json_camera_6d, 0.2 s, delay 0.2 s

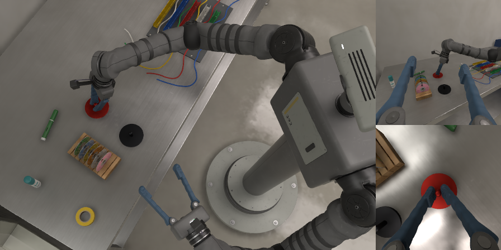R -340 -76 1351, -33 46 82, -49 -83 27, 12. L -75 153 1003, -58 -78 22, 78 -47 41, 100. Camera 1299, 4 -32 -94
{"right": {"position": [-0.340, -0.076, 1.351], "rotation": [-0.807, 0.312, -0.502, -0.487, -0.832, 0.265], "gripper": 0.012}, "left": {"position": [-0.075, 0.153, 1.003], "rotation": [0.217, -0.412, -0.885, 0.784, -0.466, 0.410], "gripper": 0.100}}

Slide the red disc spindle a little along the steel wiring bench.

{"right": {"position": [-0.321, -0.064, 1.347], "rotation": [-0.806, 0.312, -0.503, -0.487, -0.832, 0.264], "gripper": 0.000}, "left": {"position": [-0.075, 0.153, 1.003], "rotation": [0.217, -0.412, -0.885, 0.784, -0.466, 0.410], "gripper": 0.100}}
